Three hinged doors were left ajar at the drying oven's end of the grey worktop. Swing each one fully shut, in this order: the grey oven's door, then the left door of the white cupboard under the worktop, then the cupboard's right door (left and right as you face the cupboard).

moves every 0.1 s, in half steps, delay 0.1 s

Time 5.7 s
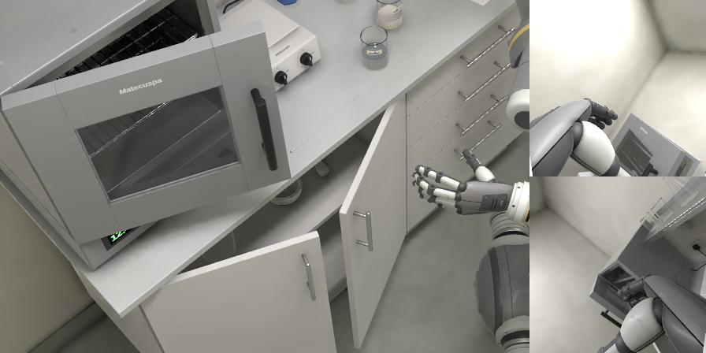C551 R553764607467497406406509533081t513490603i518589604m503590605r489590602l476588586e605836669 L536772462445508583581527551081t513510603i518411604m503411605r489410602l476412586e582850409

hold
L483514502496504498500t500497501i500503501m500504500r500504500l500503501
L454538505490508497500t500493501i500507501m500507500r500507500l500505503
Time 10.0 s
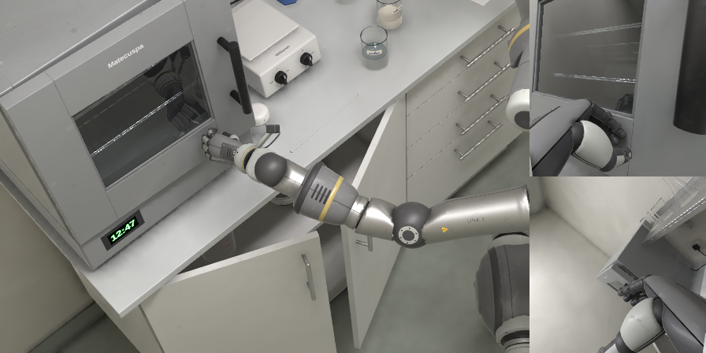C551 R553764607467497406406509533081t513490603i518589604m503590605r489590602l476588586e605836669 L426859564478553582592538501011t513472604i517448606m503449605r490448602l477447592e527864496

L485502519e495474518
L493500508e496488507
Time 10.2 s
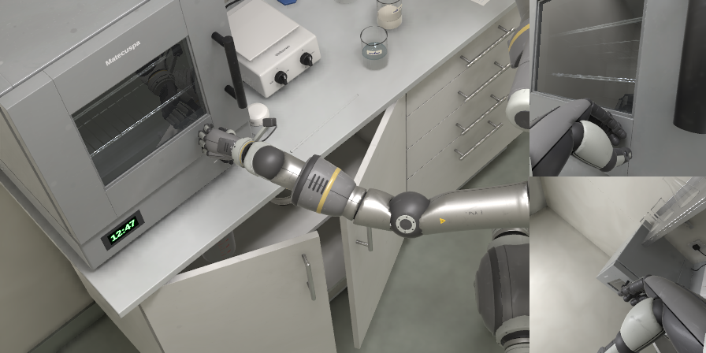C551 R553764607467497406406509533081t513490603i518589604m503590605r489590602l476588586e605836669 L424859566475553581592538504010t513472604i517450605m503449605r490448602l477447592e526861500

Li500498500e499498502
Li501496501
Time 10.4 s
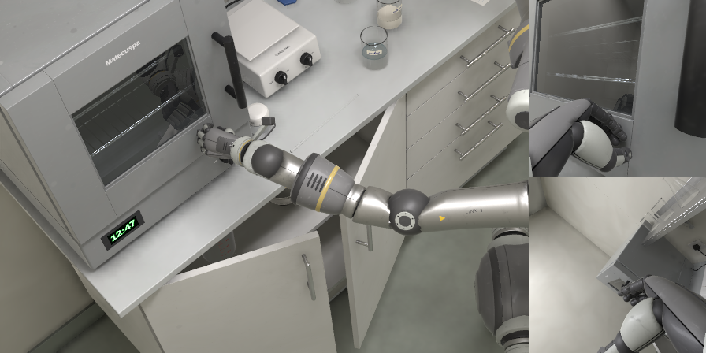C551 R553764607467497406406509533081t513490603i518589604m503590605r489590602l476588586e605836669 L423859567475553581592538504009t513472604i517452605m503449605r490448602l477447592e526859500

hold
L505514482499500497500i501495501
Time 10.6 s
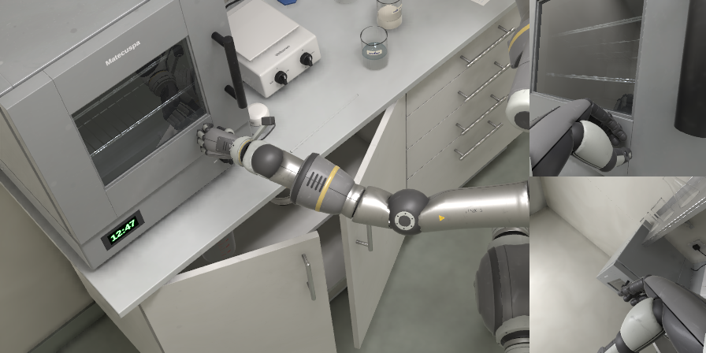C551 R553764607467497406406509533081t513490603i518589604m503590605r489590602l476588586e605836669 L423859567474553581592538504009t513472604i517452605m503449605r490448602l477447592e526859500

L511532451499498493500i500494501
L515550422500498487500i500498500
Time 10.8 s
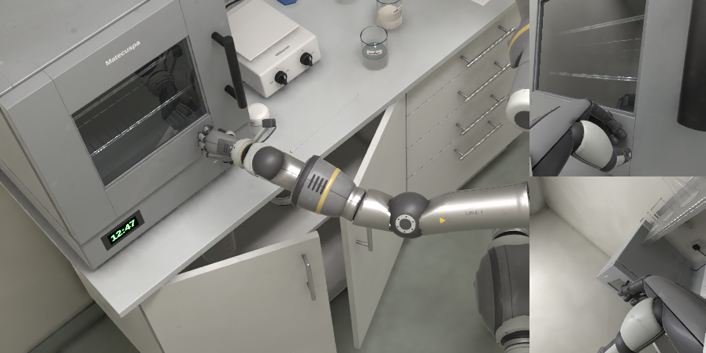C551 R553764607467497406406509533081t513490603i518589604m503590605r489590602l476588586e605836669 L424861564475554581593537504011t513472604i518448605m503449605r490448602l477447592e526860499

L519558408501500485500i500501500
L521562407500500487500i500502500
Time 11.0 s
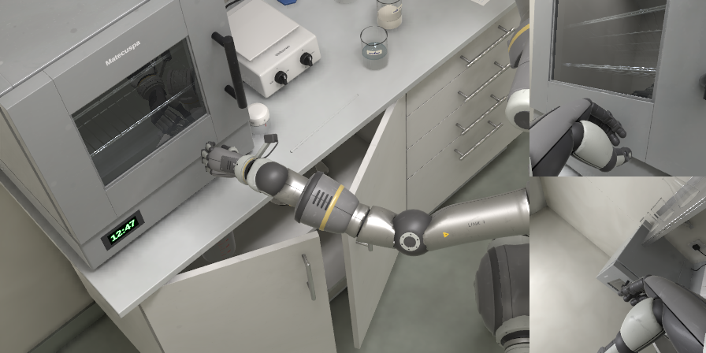C551 R553764607467497406406509533081t513490603i518589604m503590605r489590602l476588586e605836669 L426866555477555581595532505012t513472604i518447605m503449605r490448602l477447592e527866492

L525566409500500487500
L527568410500498487500
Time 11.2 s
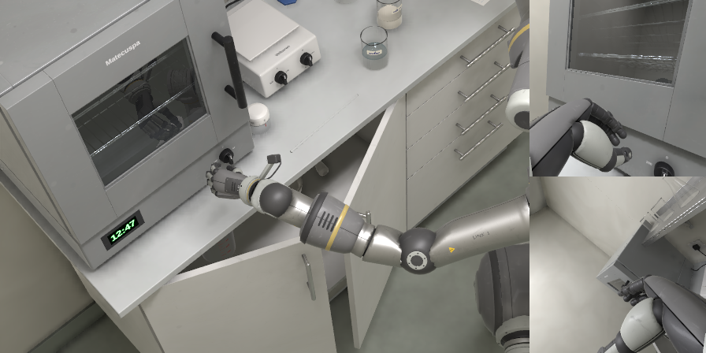C551 R553764607467497406406509533081t513490603i518589604m503590605r489590602l476588586e605836669 L428873545480556580596527505011t513472604i518448606m503449605r490448602l477447592e530872485

L527570412500498487500
L528570415502500488500
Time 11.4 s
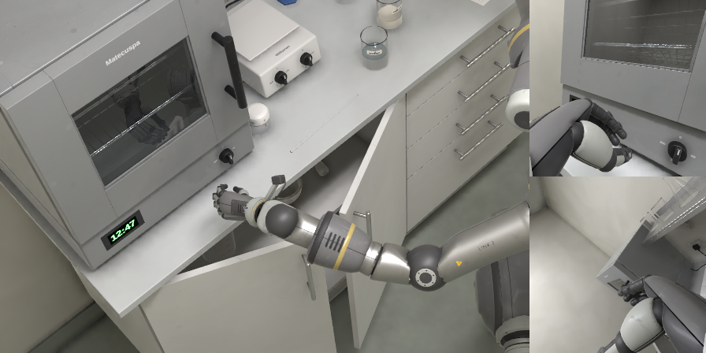C551 R553764607467497406406509533081t513490603i518589604m503590605r489590602l476588586e605836669 L431881536482557580597523506011t513472604i518449606m503449605r490448602l477447592e533877478

L531572419502500488500
L532578422502498488500
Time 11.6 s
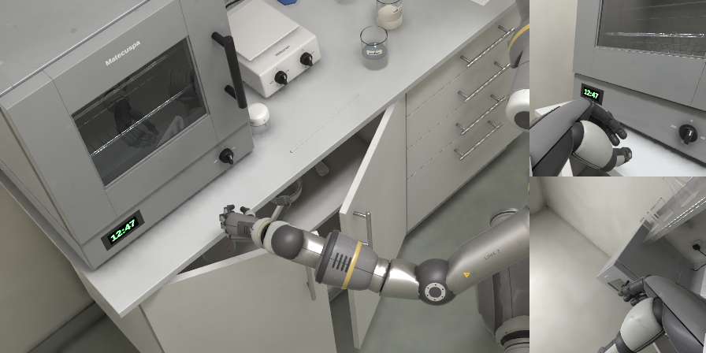C551 R553764607467497406406509533081t513490603i518589604m503590605r489590602l476588586e605836669 L434888527484557581598518507011t513472604i518449606m503449605r490448602l477447592e537881472

L534580425502498488500
L537584432501498489500e542528457
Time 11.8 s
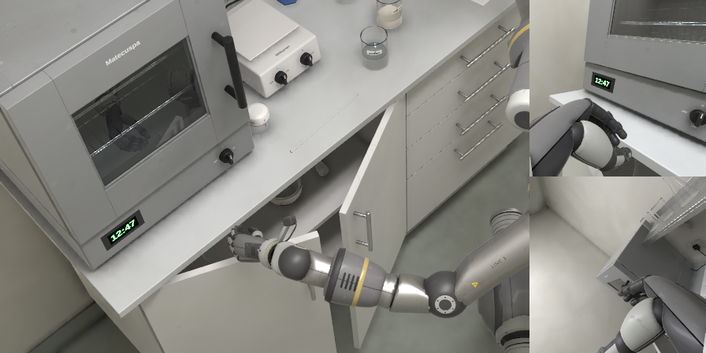C551 R553764607467497406406509533081t513490603i518589604m503590605r489590602l476588586e605836669 L437897518486557581599513508011t513472604i518449606m503449605r490448602l477447592e541885467

L539586437501498489500
L541592445501498489500
